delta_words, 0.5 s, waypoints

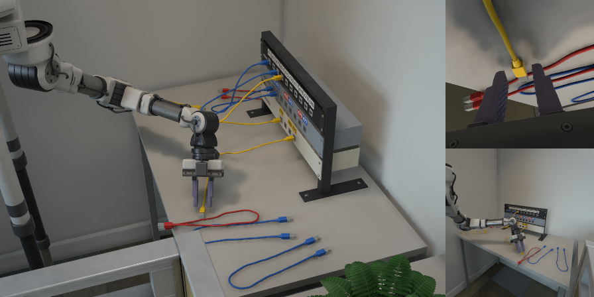R -100 1083 1255, -6 82 -57, 99 -1 -11, 28. Base. Camera 1111, -2 58 81, 100 4 0

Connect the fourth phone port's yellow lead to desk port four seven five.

R down 10 near 1 tipaway 0 close 28 B500500500
